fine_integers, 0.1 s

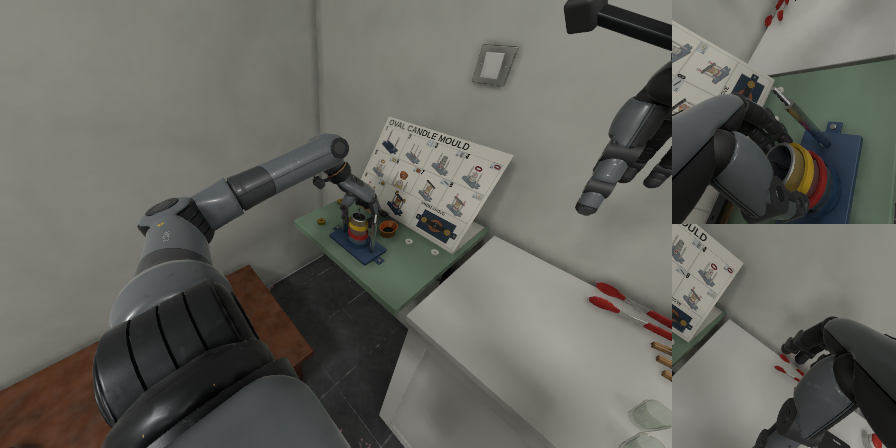R 501 69 394, 0 0 -100, 100 0 0, 96, tips 17 -13 122, 29 106 124, 6 107 125, -18 107 121. L 515 463 93, -3 0 -100, -70 71 2, 47, tips 16 -13 124, 26 -79 125, 6 -76 125, -13 -42 57. Camera 105 66 542, 49 60 -63, 77 -64 0
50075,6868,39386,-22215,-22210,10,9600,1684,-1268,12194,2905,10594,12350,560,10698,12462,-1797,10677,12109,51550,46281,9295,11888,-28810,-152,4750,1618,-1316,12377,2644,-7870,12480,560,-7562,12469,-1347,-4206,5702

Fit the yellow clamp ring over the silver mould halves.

50076,6877,39384,-22223,-22202,11,9600,1682,-1267,12195,2905,10593,12350,560,10697,12462,-1797,10676,12109,51548,46295,9312,11885,-28812,-157,3306,1668,-1716,12327,2644,-7620,12430,560,-7312,12419,-1326,-4132,5767
